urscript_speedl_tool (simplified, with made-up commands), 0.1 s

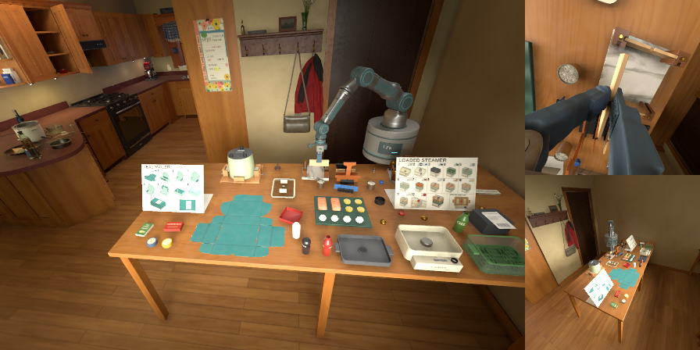R 341 808 1378, 1 100 1, 18 -1 98, 5. Base. Camera 1730, -4 55 84, 100 7 0

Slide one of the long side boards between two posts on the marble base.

speedl(in_tool([0.023, -0.008, 0.048, 0.00, 0.00, 0.00]), a=5)
rq_move(255)
set_base([0.000, 0.000, 0.00])
